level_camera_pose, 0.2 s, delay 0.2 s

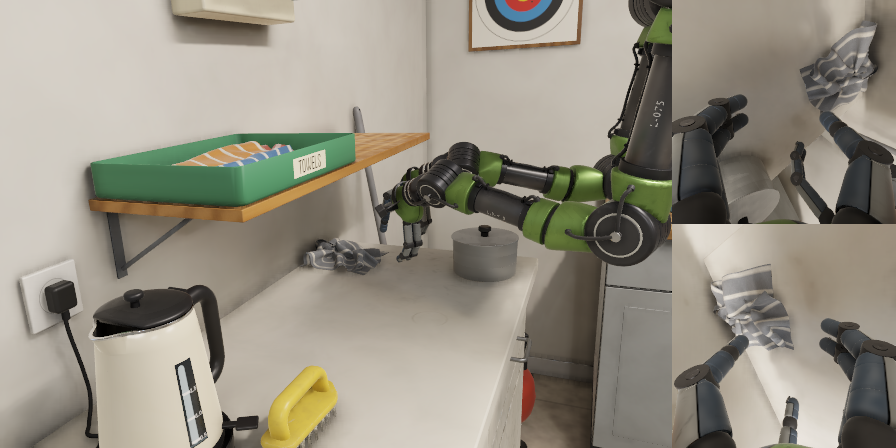R 140 368 1326, -39 88 29, 70 48 -52, 79, tips 0 -49 145, 12 48 147, -12 48 147. L 116 376 1207, -23 87 43, -41 -49 77, 80, tips 0 49 146, 12 -48 147, -12 -48 147. Base. Camera 482, -1 26 96, 100 5 0
R535592582461588529570548448079t500500500i500500500m500500500 L529594552477587543459451577080t500500500i500500500m500500500 B500500500

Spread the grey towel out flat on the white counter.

R530598596460586532568551447079 L521599565477585547462448576080
